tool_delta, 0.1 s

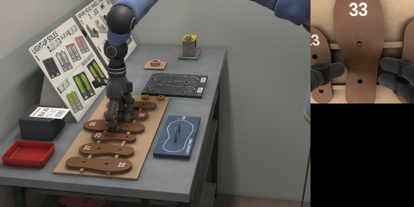R -139 764 1553, -1 100 -2, 28 2 96, 56, tips 0 -40 164, 15 38 165, -15 38 165. Camera 789, -1 41 91, 100 3 0

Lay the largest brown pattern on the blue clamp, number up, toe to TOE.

R501501506500500500499t500500500i500500500m500500500
